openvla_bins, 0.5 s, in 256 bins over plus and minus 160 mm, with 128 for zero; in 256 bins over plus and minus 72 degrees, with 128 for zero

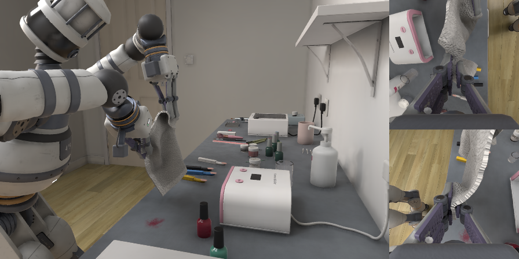R -120 47 700, 14 52 84, 98 2 -18, 2. L -66 -45 769, 22 97 6, -87 16 46, 4. Camera 1096, -2 -98 -21

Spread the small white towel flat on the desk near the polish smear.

111 114 100 94 134 137 1 103 152 142 122 96 129 9
